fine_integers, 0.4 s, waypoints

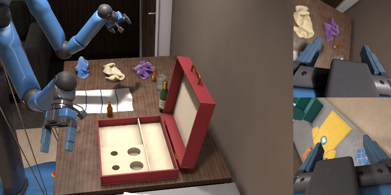R 421 -693 409, -1 -77 -64, -87 32 -38, 94. L 506 374 408, 27 74 -62, 86 11 50, 94. Base. Camera 745 -1587 1172, -4 85 -53, 100 5 1
42149,-69302,40864,12563,-21764,10136,9400,50567,37403,40771,-15089,-21618,-12375,9400,0,0,0

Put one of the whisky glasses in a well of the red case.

42008,-69344,40894,12561,-21776,10145,9400,50412,37354,40854,-15088,-21624,-12394,9400,3012,344,-881
